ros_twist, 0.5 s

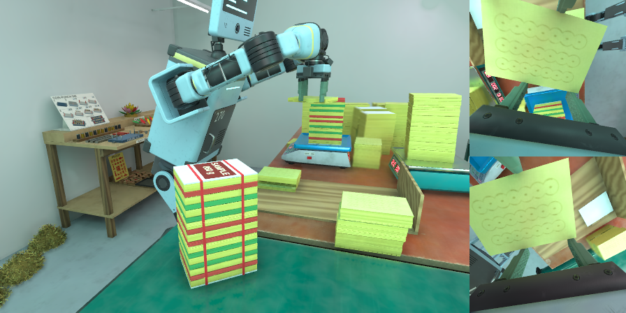R 477 -42 367, -1 -3 -100, 91 -41 1, 76. L 480 95 367, 1 2 -100, -91 41 0, 75. Base. Camera 569 -1202 464, -31 91 -27, 95 32 -2

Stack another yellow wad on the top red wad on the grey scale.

right_twist: {linear: {x: 0.012, y: 0.028, z: 0.032}, angular: {x: 0.00, y: 0.00, z: -0.03}}
right_gripper: {position: 0.076}
left_twist: {linear: {x: 0.015, y: 0.027, z: 0.032}, angular: {x: 0.01, y: 0.00, z: -0.02}}
left_gripper: {position: 0.075}
cmd_vel: {linear: {x: 0.000, y: 0.000}, angular: {z: 0.000}}
